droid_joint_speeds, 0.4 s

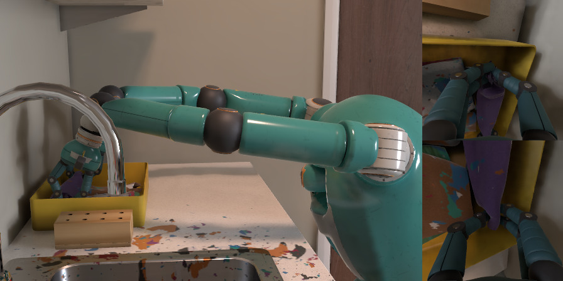R joints 122 35 -84 38 91 -72 29, 772 -124 54, 41 2 -91, 91 3 41, 0, tips 0 -8 144, 12 8 145, -12 8 145. L joints 121 30 -77 36 -99 76 37, 766 90 56, 42 2 -91, 91 6 42, 0, tips 0 7 144, 12 -5 145, -12 -8 146. Torso joints 394. Base. Camera 501 1267 412, -6 -98 -18, -100 7 -1

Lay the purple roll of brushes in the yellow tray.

[-0.05, -0.09, 0.01, -0.17, -0.01, 0.06, -0.08, 1.00, 0.000, 0.000, 0.000, 0.000, 0.000, 0.000, 0.000, 0.000, 0.000, -0.03, -0.10, 0.00, -0.21, 0.00, -0.07, -0.11, 1.00, 0.000, 0.000, 0.000, 0.000, 0.000, 0.000, 0.000, 0.000, 0.000, 0.000, 0.000, 0.000, 0.000]
